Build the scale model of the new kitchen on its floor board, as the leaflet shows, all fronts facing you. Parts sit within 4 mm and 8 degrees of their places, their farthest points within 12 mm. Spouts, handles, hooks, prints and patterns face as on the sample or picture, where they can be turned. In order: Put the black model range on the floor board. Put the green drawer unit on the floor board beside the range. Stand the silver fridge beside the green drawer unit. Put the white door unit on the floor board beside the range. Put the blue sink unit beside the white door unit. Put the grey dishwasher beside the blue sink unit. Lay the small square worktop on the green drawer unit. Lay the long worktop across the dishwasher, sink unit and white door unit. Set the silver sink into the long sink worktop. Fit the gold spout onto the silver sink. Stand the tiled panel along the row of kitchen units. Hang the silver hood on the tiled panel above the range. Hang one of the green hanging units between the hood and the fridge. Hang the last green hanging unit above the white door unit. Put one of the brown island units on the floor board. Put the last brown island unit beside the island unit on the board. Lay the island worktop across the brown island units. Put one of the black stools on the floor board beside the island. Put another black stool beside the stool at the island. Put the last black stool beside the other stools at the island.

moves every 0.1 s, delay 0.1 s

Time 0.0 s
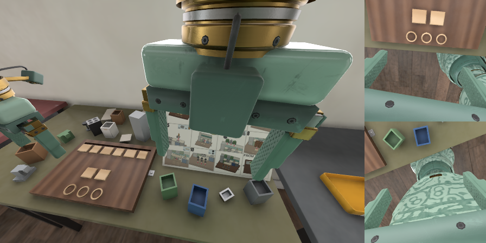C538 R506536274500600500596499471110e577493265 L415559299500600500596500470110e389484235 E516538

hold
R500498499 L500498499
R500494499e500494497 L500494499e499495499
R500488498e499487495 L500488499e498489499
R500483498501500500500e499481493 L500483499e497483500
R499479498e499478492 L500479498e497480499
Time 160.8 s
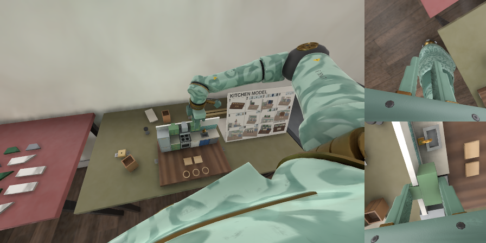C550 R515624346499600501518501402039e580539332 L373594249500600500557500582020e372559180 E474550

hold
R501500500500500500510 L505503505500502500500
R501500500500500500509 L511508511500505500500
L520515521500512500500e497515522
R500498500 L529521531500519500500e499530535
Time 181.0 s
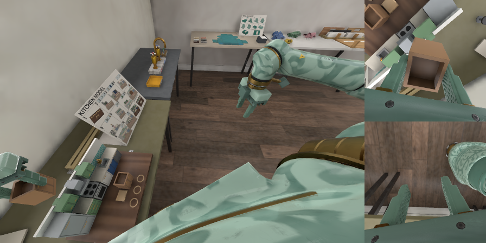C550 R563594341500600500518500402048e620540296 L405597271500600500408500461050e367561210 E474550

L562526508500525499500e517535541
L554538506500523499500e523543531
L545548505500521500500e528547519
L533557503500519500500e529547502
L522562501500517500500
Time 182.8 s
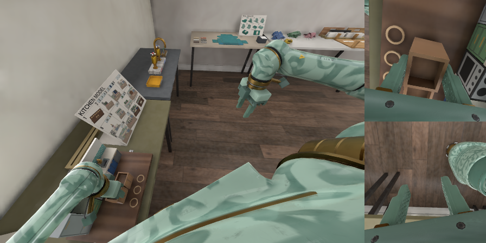C550 R563594341500600500518500402048e620540296 L430645274500600500400500509050e393599212 E474550

hold
hold
L500500501e503503499
L500501502
L501502502501500499500
L501502502
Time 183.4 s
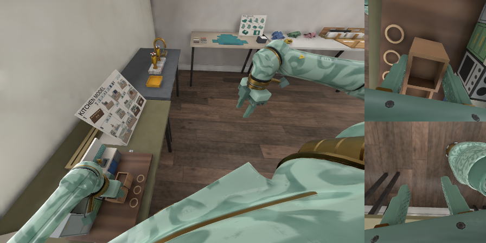C550 R563594341500600500518500402048e620540296 L430645275500600500400500509050e394600212 E474550

L500503501
L500503500
L500504499
L500505499
L500506500
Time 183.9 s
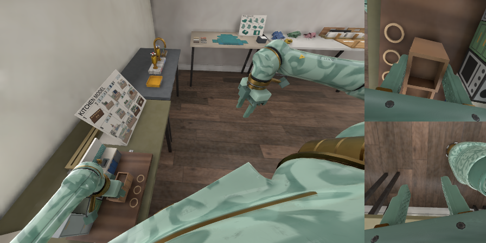C550 R563594341500600500518500402048e620540296 L430647275501600501400501509050e395601211 E474550

L500505500
L500503500
hold
hold
L500499500
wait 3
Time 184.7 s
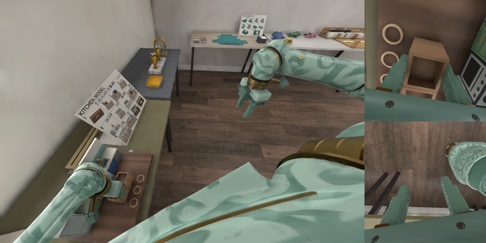C550 R563594341500600500518500402048e620540296 L430649275501600501400501509050e396601211 E474550

L500500500500500500510
L500500500500500500508
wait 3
L500500499
L500497499
L500488500
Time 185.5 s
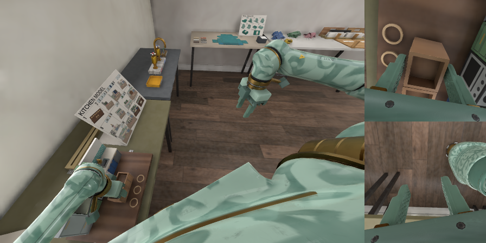C550 R563594341500600500518500402048e620540296 L430649275501600501400501509058e395601211 E474550

L499474501500494500500
L496457500500481500500
L490445497500469500500
L482443494500461500500
L474446490500456500500
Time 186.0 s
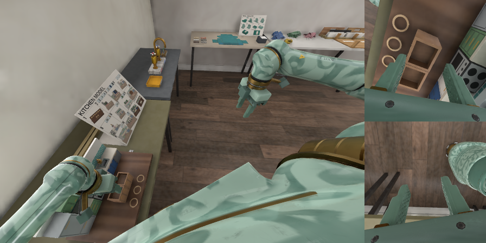C550 R563594341500600500518500402048e620540296 L427629274501600502403501478058e383589217 E474550

L467454487499453500500
L462463485499453500500e472456479
L460472484499453500500e480462471
L459479484499453500520e484464466
L458484484500454500500e489466464
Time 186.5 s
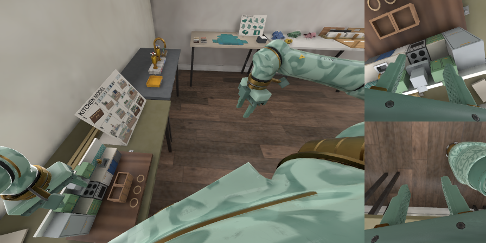C550 R563594341500600500518500402048e620540296 L409609268500600501452501412058e369566205 E474550

L458489483500454500500e494470464
L458493483499454500500e497471467
L458495483499454501500
L460497484500455501500
L461499484500455501500
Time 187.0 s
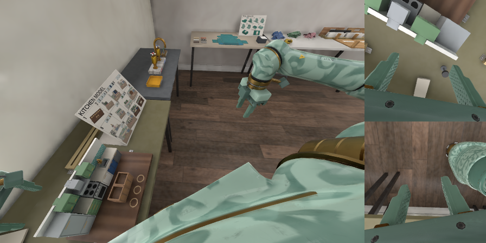C550 R563594341500600500518500402048e620540296 L387605259499600500535500406078e367550188 E474550

L460500484500454500500
L461501484500455500500
L461502484500455501500
L461504484500454501500
L461507484500454501500
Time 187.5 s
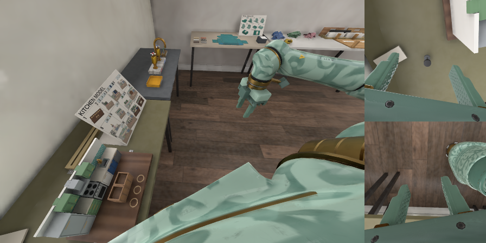C550 R563594341500600500518500402048e620540296 L366605252500600500594500465078e369539179 E474550

L462511484500455500500
L461515484500454500500
L463519485500455501500
L465525486500455501500
L468531487500455501500
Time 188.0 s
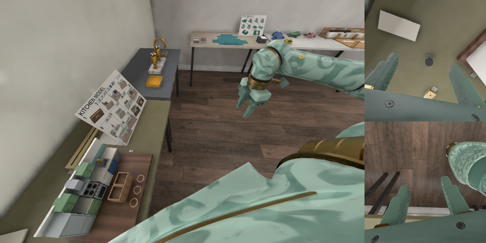C550 R563594341500600500518500402048e620540296 L345613244501600500588500547078e369539179 E474550

L471537488500454501500
L475544490500454501500
L479551491500455501500
L484556493500457502500
L490559495500460502500
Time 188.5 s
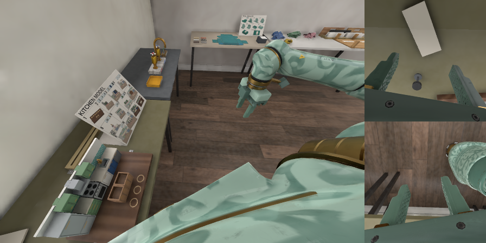C550 R563594341500600500518500402048e620540296 L331636239501600500523500597078e369554185 E474550

L495554497500467501500
L498539500500478501500
L500523501500489501500
L501510501500496501500
hold
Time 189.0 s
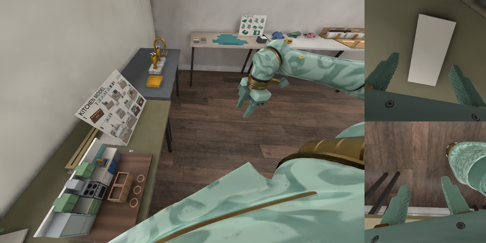C550 R563594341500600500518500402048e620540296 L328657238500600500479500598078e371566191 E474550

hold
hold
L500506502
L499513504501500500500
L499517503
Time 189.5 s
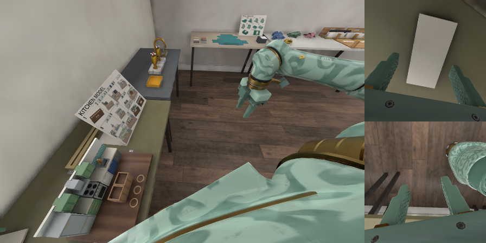C550 R563594341500600500518500402048e620540296 L328659238500600500479500598078e371568193 E474550

L500517502
L500514501
L500509500500501500474
L500504500
L500501500500500500500
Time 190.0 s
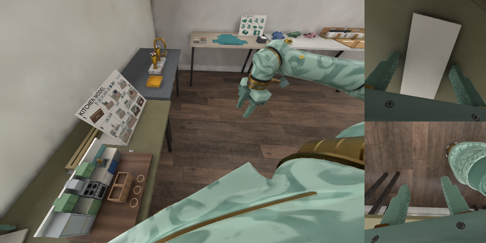C550 R563594341500600500518500402048e620540296 L328666239500600501479499598061e373573197 E474550

hold
L500499499
L500492500
L500482500500501500500
L501465501500505500500
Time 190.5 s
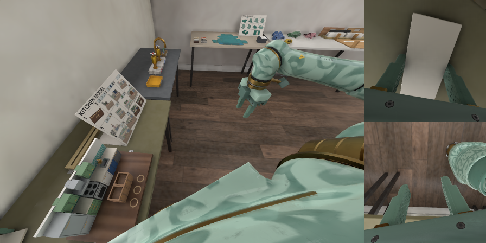C550 R563594341500600500518500402048e620540296 L328661239500600501481499598057e372570195 E474550

L503450501500509500500
L507441503500513499500
L511437506500516499500
L518437509500519499500
L524440511500520499500
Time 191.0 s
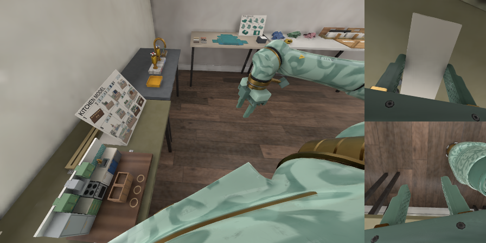C550 R563594341500600500518500402048e620540296 L333633241499600501505499600057e369550184 E474550

L532446514500521499500
L539452517500523499500
L547460521500525499500
L552469524499525498500
L556478526499525498500
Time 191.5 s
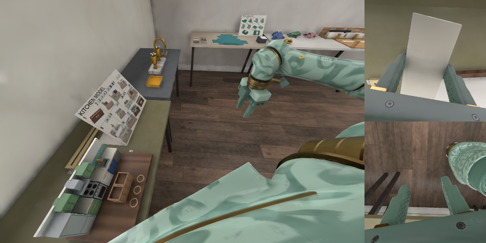C550 R563594341500600500518500402048e620540297 L355610250500600500545500589057e369541180 E474550

L558486527500526499500
L560493527500526499500e495524522
L561497527500526499500
L561499527500526499500
L560502527500526499500
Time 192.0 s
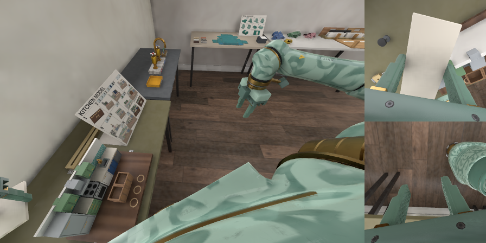C550 R563594341500600500518500402048e620540296 L386606263500600500581500558057e367554194 E474550

L560506527500525499500
L559510526500524500500
L557517525501523500500
L555524524501521500500e521536548
L550535521500520499500e527541538
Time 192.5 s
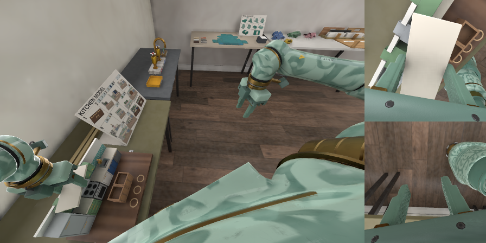C550 R563594341500600500518500402048e620540296 L417613276500600500598501518057e373572221 E474550

L541543517500518499500e531543524
L529550511500515500500
L518551506501512500500
L509540502501509500500
L503526499501505500500
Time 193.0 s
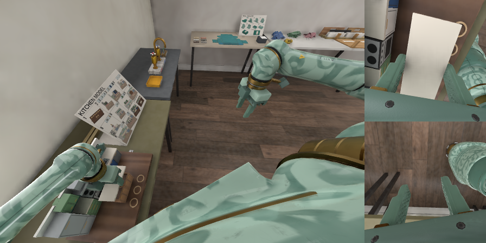C550 R563594341500600500518500402048e620540296 L432637282500600500600500492057e387591226 E474550

L499512499500502500500
L499505499
hold
hold
L499501499501500500500
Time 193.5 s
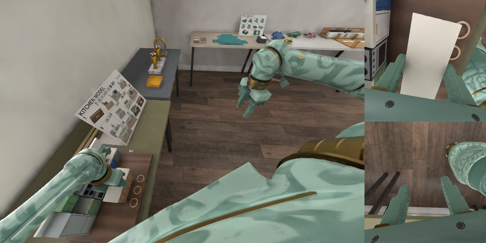C550 R563594341500600500518500402048e620540296 L431640282500600500600500491057e388593224 E474550

L499502498
L499503498
L499503499
L500504500e504505496
L500504500e504505496
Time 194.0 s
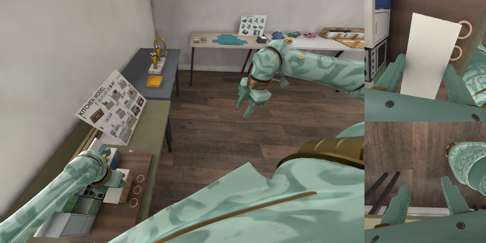C550 R563595341500600500518500402048e620540296 L431642282500600501600500491057e389594223 E474550

L500505499
L500505500
hold
hold
hold
L500500499500500500510
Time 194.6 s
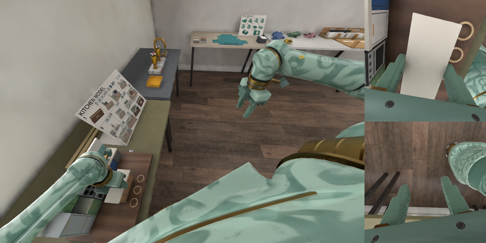C550 R563595341500600500518500402048e620540296 L431644282500600501600500491057e390595222 E474550

L500500499500500500509
hold
L500500500
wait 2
L500495500
L500486500
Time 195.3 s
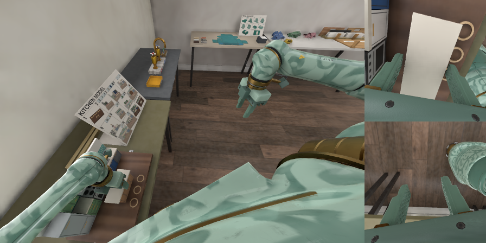C550 R563595341500600500518500402048e620540296 L431644282500600501600500491066e390595222 E474550

L500480500
L500479500
L499483500
hold
L500498500500500500500
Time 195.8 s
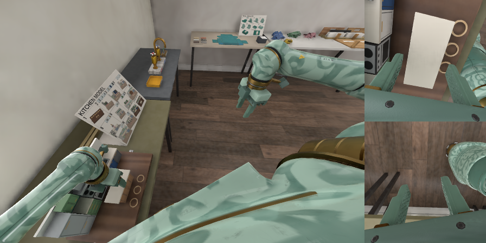C550 R563595341500600500518500402048e620540296 L431635282500600501600500490066e387590225 E474550

hold
hold
B502499500
B507496500
B514493499
B520489498
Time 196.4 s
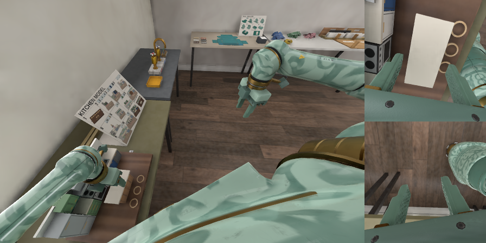C550 R563594341500600500518500402048e620540298 L431635282500600501600500490066e387591227 E474550

B524487498
B526486498
B526486498
B523487498
B517491499
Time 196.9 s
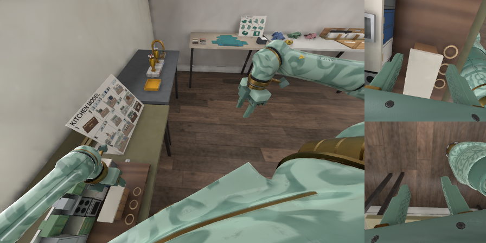C550 R563595341500600500518500402048e621540297 L431635282500600501600500490066e387591226 E474550

B510495499
hold
hold
hold
hold
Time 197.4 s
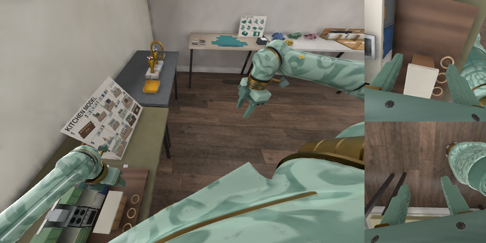C550 R563594341500600500518500402048e620540297 L431635282500600501600500490066e387591225 E474550

hold
hold
hold
L500491500
L498480501
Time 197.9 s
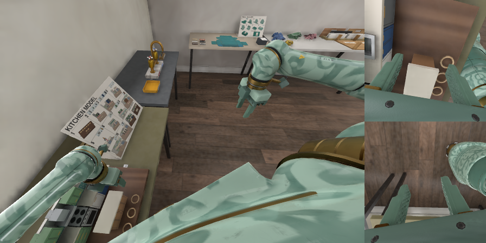C550 R563595341500600500518500402048e620540297 L431635282500600501600500490066e386590226 E474550

L493465503
L486453506
L473451510e479464510
L461456515499499499482e482468503
L450469519
